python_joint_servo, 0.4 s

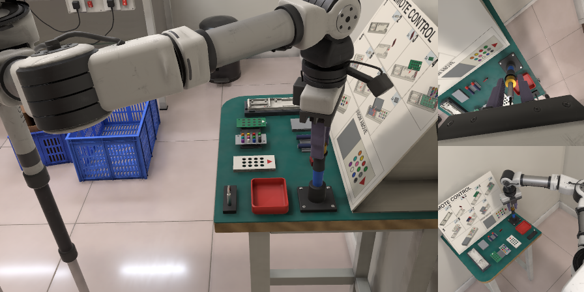R joints 56 106 -90 90 -74 90 54, 781 -99 125, 0 0 -100, -35 -94 0, 28. Torso joints 556. Base. Camera 669 -721 570, -7 81 -58, 100 4 -7
arm.servo_j([0.983, 1.852, -1.566, 1.564, -1.292, 1.575, 0.941])
arm.gripper.move(0.028)
torso.move(0.556)
base.move(0.000, 0.000, 0.000)

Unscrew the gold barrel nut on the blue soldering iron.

arm.servo_j([0.981, 1.912, -1.625, 1.564, -1.231, 1.519, 1.792])
